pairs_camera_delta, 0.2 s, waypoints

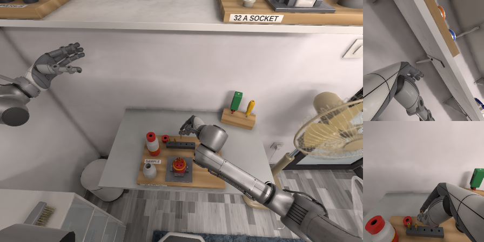R 2 44 768, -60 38 70, 25 -75 62, 0, tips 17 41 134, 17 61 135, 7 49 68, -11 46 60. L -334 -202 526, 94 -32 13, 33 75 -58, 104, tips 9 10 133, 25 -112 135, 7 -113 135, -11 -113 131. Camera 817, 0 -64 -77

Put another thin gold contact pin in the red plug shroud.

R: position x=+2 y=+15 z=-49 rotation rx=-0.1 ry=+1.0 rz=+1.2 thumb thumb_x=+0 thumb_y=+14 thumb_z=-5 index index_x=+2 index_y=-14 index_z=-5 middle middle_x=+0 middle_y=-1 middle_z=+0 ring ring_x=+0 ring_y=-1 ring_z=+0 | L: position x=+0 y=+0 z=+0 rotation rx=+0.1 ry=-0.1 rz=+0.0
